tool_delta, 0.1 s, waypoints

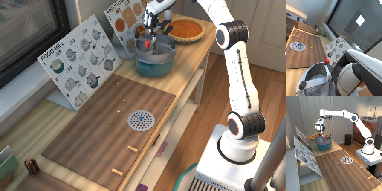R 51 785 1238, -13 99 -11, -91 -16 -37, 0, tips 30 63 114, 24 72 173, 9 62 106, -14 57 94, -31 55 85. Camera 999, -1 70 71, 100 1 0

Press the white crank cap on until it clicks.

R500499503499500500500t500500500i496500499m500500500r500500500l500500501
